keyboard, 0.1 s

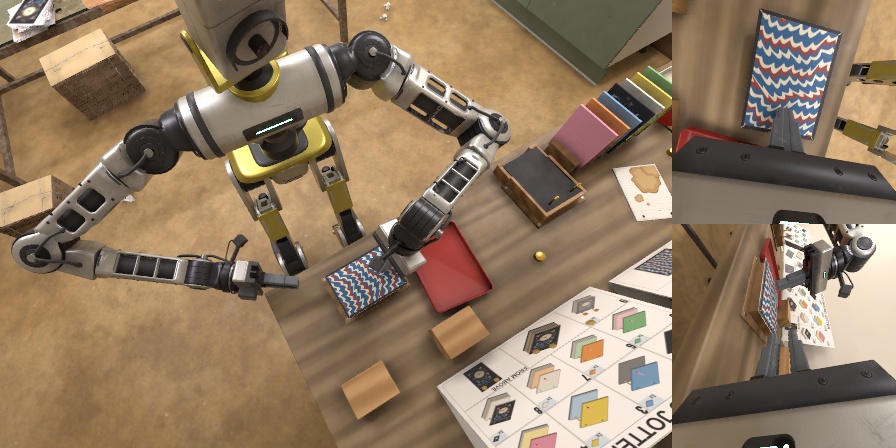R -157 727 157, 99 11 -9, 12 -99 7, 14. L 47 748 195, -28 95 -15, -49 0 87, 0. Base. Camera 806, -8 92 38, 100 8 0

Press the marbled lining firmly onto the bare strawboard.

L> a10 f1 s6 i2 l3
